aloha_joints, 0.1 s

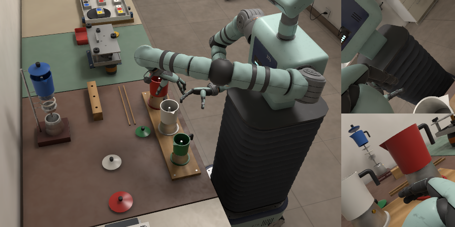R joints 11 45 -70 132 98 80 -36, 341 -88 80, 64 73 -23, 75 -66 0, 81, tips 13 -12 103, 18 90 104, 4 91 105. L joints 110 9 -101 38 -91 142 -16, 465 -26 225, -1 -1 -100, 99 -15 -1, 81, tips 13 13 102, 18 -91 104, 3 -92 104. Torso joints 271. Base. Camera 806 995 1177, -23 -67 -70, -96 28 4
[1.914, 0.159, -1.766, 0.666, -1.591, 2.482, -0.275, 1.00, 0.013, 0.013, 0.102, 0.018, -0.091, 0.104, 0.003, -0.092, 0.104, 0.197, 0.786, -1.218, 2.304, 1.712, 1.401, -0.623, 1.00, 0.013, -0.012, 0.103, 0.018, 0.090, 0.104, 0.004, 0.091, 0.105, 0.271, 0.000, 0.000, 0.000]

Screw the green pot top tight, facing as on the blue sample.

[1.913, 0.166, -1.762, 0.676, -1.589, 2.477, -0.269, 1.00, 0.013, 0.013, 0.102, 0.018, -0.092, 0.103, 0.003, -0.092, 0.104, 0.197, 0.782, -1.218, 2.303, 1.712, 1.403, -0.629, 1.00, 0.013, -0.012, 0.103, 0.018, 0.091, 0.104, 0.004, 0.091, 0.104, 0.271, 0.000, 0.003, 0.000]
